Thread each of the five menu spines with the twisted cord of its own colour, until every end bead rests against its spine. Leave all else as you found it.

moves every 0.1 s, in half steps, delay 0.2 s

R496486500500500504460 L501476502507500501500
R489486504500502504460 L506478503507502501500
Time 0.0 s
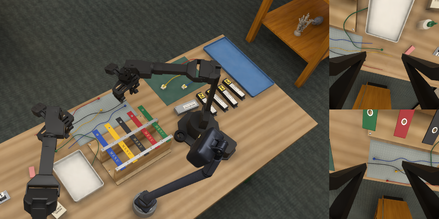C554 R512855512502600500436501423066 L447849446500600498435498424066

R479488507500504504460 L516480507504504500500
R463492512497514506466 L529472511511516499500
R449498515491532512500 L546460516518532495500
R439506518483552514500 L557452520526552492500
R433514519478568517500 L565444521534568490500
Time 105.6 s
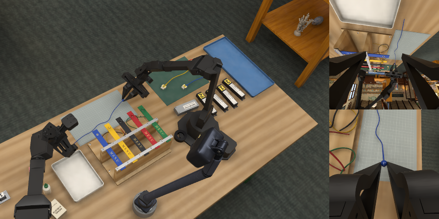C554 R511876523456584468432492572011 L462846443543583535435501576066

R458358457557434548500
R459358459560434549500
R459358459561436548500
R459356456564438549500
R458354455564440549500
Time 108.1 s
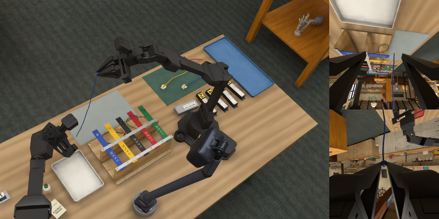C554 R483767471412543482518494402011 L462846443543583535435501576066

R526464485
R521480493
R517488497499498507500
R517494497
R515494498
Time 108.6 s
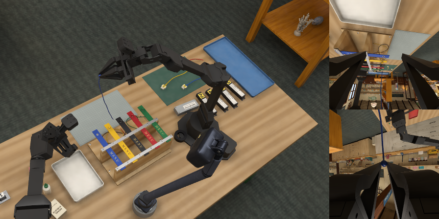C554 R485763466412543477522495403011 L462846443543583535435501576066

R518492499
R516488500
R516486500
hold
hold
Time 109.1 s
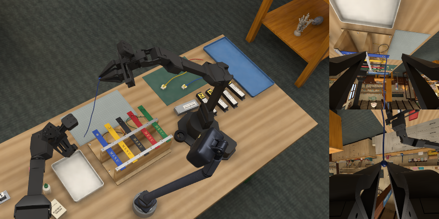C554 R485767465413543478523495403011 L462846443543583535435501576066

hold
R516472500
hold
hold
hold
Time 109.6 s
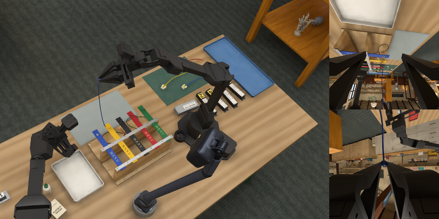C554 R485768465413543477523495403011 L462846443543583535435501576066

hold
hold
hold
hold
hold
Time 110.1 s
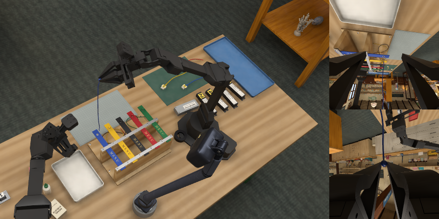C554 R485768465413543477523495403011 L462846443543583535435501576066

hold
hold
hold
hold
hold
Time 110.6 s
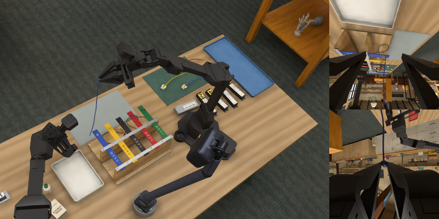C554 R485768465413543477523495403011 L462846443543583535435501576066

hold
hold
hold
hold
hold
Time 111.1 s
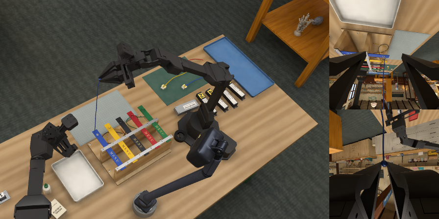C554 R485768465413543477523495403011 L462846443543583535435501576066

hold
hold
hold
hold
hold
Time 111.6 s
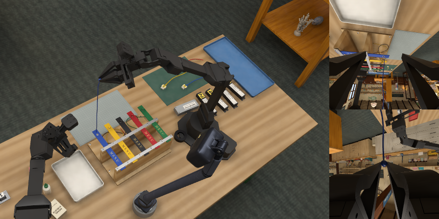C554 R485768465413543477523495403011 L462846443543583535435501576066

L498470501
hold
hold
R518476499
R521480497
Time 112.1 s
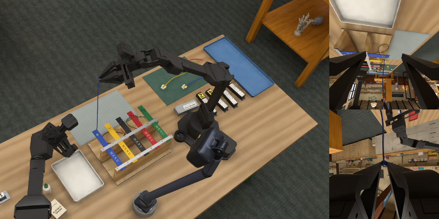C554 R485768465413543477523495403011 L462846443543583535435501576066

R523482496
R524480493
R521478493
hold
hold
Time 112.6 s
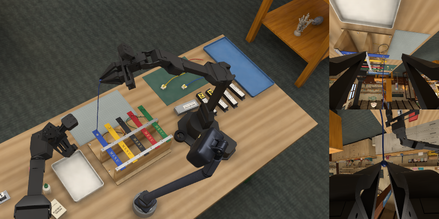C554 R486769465412543478523496403011 L462846443543583535435501576066

hold
R515474498
hold
hold
hold
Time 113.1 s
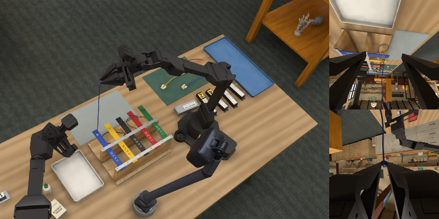C554 R487770465413543478523496403011 L462846443543583535435501576066

hold
hold
R514476501
hold
R514476501
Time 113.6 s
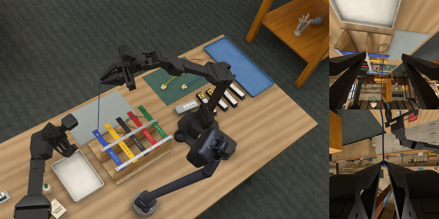C554 R487770465412543478523496403011 L462846443543583535435501576066

R514474501
R514474501
hold
hold
hold
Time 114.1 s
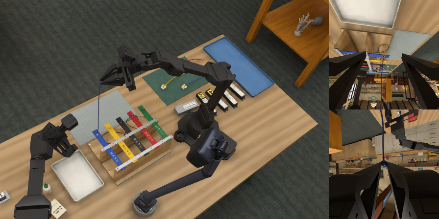C554 R486770464413543477523496403011 L462846443543583535435501576066

R515484506497498506500
R512498509496498505500
R510524513497498504500
R506548515499500503500
R504570511500500500500
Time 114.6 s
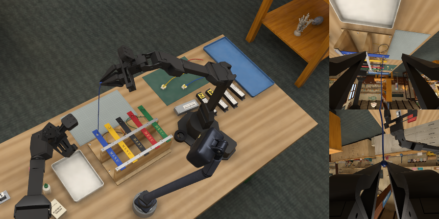C554 R487771464413543477524495403011 L462846443543583535435501576066

R502584508501500497500
R498586505502500492500
R495580507502502492500
R497560506503502494500
R496542505503502496500
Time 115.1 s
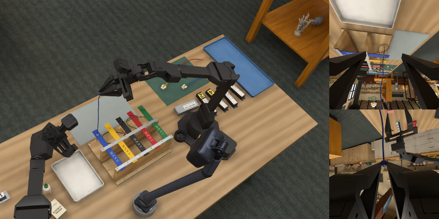C554 R486787464415547476524494403011 L462846443543583535435501576066

R497530504501502497500
R497526504501500497500
R497524504500500496500
R497524504
R498518505501502497500
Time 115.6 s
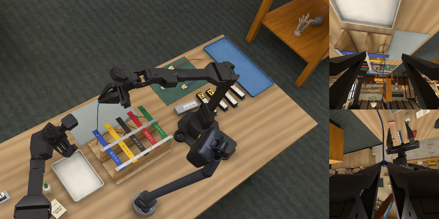C554 R485800465418553478524495403011 L462846443543583535435501576066

R498512505
hold
hold
hold
hold
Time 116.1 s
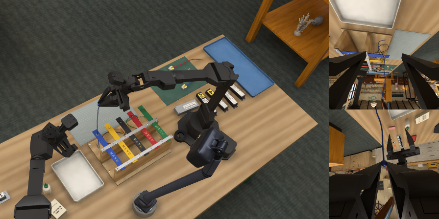C554 R485805465420556478523495403011 L462846443543583535435501576066

hold
hold
hold
hold
hold
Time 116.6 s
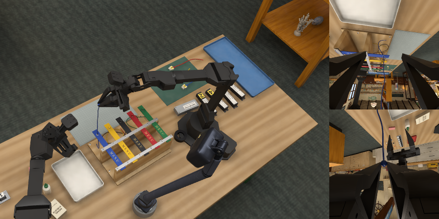C554 R485806465420556478523495403011 L462846443543583535435501576066

hold
hold
hold
hold
hold
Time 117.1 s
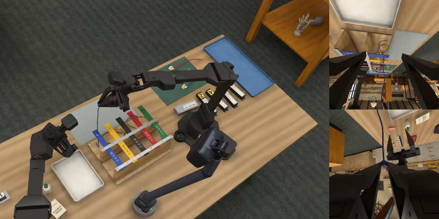C554 R485806465420556478523495403011 L462846443543583535435501576066

hold
hold
hold
hold
hold
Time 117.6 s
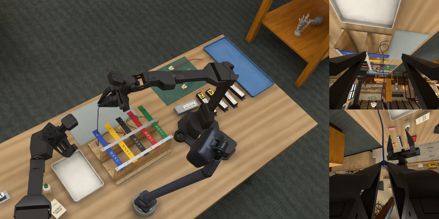C554 R485806465420556478523495403011 L462846443543583535435501576066

hold
hold
hold
hold
hold
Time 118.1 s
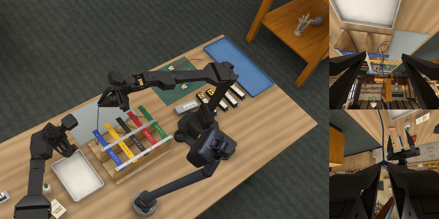C554 R485806465420556478523495403011 L462846443543583535435501576066

hold
hold
hold
R498490501
R500496496498498501500
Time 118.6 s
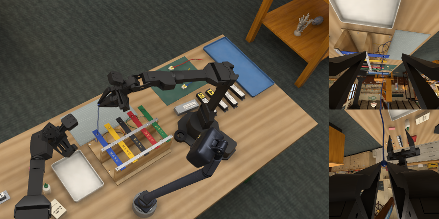C554 R485806465420556478523495403011 L462846443543583535435501576066

R501504486499496498500
R505514468501492497500
R509522451503488496500
R513528438503486496500
R513532438502486495500
R508540454502490495500
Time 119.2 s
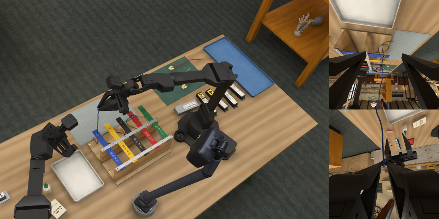C554 R485810461423559476526495404011 L462846443543583535435501576066

R503546473502494492500
R499550489502498492500
R493550499502500492500
R491550508502502492500
R487550519502504492500
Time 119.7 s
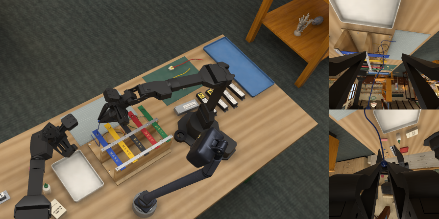C554 R486820455428565474531496405011 L462846443543583535435501576066

R486552528502506492500
R483556535503508494500
R482566538503510494500
R480574539503510494500
R480580539501510493500
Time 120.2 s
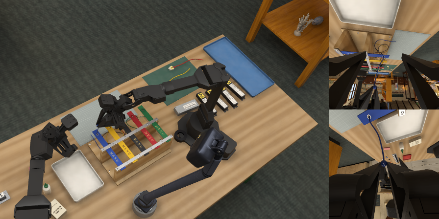C554 R484832458433570477528496404011 L462846443543583535435501576066

R482580538500510496500
R489572529
R495560519500504500500
R499542510
R498524508
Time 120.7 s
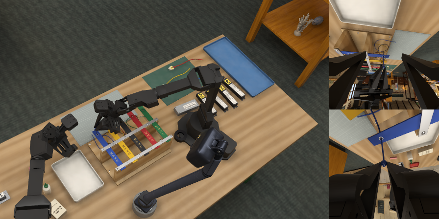C554 R482850464436574482523496403011 L462846443543583535435501576066

R497510506
hold
hold
hold
hold
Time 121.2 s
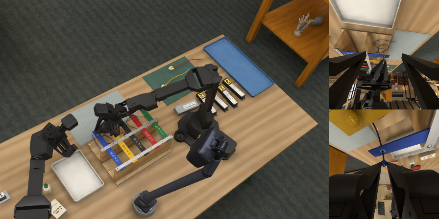C554 R483855464436575482522496403011 L462846443543583535435501576066

hold
hold
hold
hold
hold
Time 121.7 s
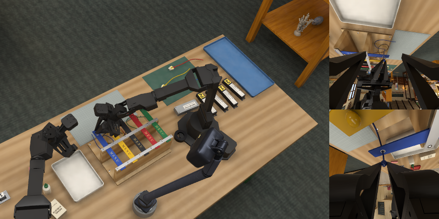C554 R483855464436575482522496403011 L462846443543583535435501576066

R499496507
R504504507
R507508508
R504508507
R504504507
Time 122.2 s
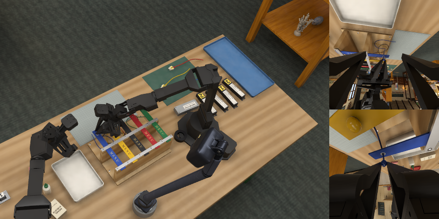C554 R483856464436575482522496403011 L462846443543583535435501576066

R501500506
hold
R498492505499502503514
R498492505
hold
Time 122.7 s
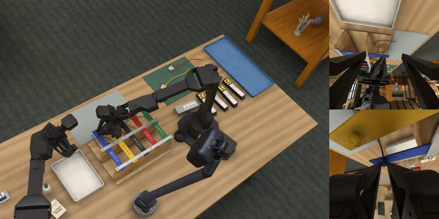C554 R484859465436575482522496403011 L462846443543583535435501576066

hold
hold
hold
R495464503498500505500
R497440504498500508500
R511420508
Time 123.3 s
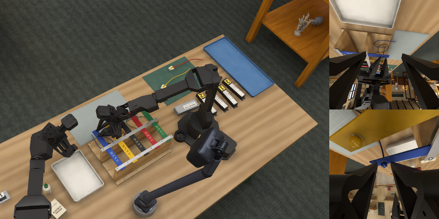C554 R485860465436575482522496403025 L462846443543583535435501576066

R528404514498500508500
R554398522
R578402529
R596414536
R600424535
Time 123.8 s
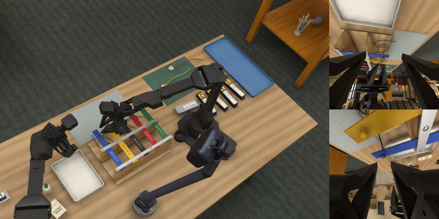C554 R489852466436575482523496403025 L462846443543583535435501576066

R589438532500502504500
R575448527
R554458518
R536464512
R521472504
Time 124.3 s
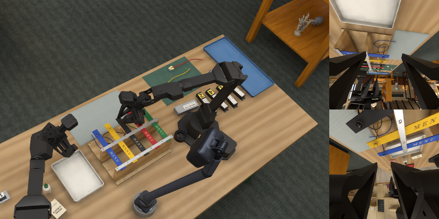C554 R505841471436575482523496403025 L462846443543583535435501576066

hold
hold
hold
hold
hold
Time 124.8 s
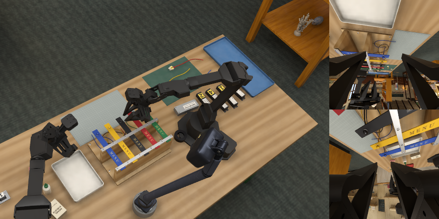C554 R511837473436575483522497402025 L462846443543583535435501576066

hold
hold
hold
hold
hold
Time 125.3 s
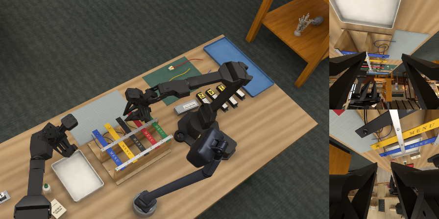C554 R511837473436575483522497402025 L462846443543583535435501576066

hold
hold
hold
hold
hold
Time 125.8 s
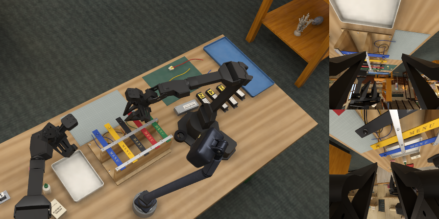C554 R511837473436575483522497402025 L462846443543583535435501576066

done
